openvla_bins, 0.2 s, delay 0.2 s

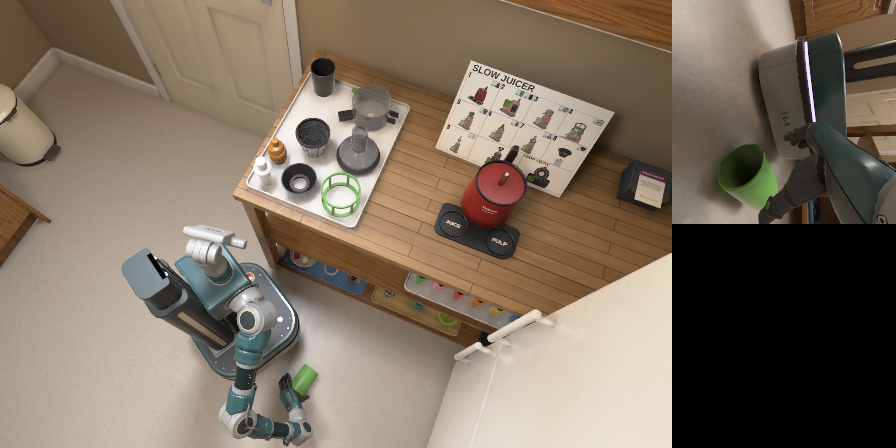R -165 672 1930, 29 -23 93, -80 -59 11, 96, tips 15 -12 123, 21 104 125, 4 105 125, -12 106 122, -28 101 104. Base. Camera 2151, 0 -39 -92

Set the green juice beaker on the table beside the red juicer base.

130 133 142 128 128 128 255 128 128 128 128 128 128 128 128 128 128 128 128 128 128 128 128 128 128
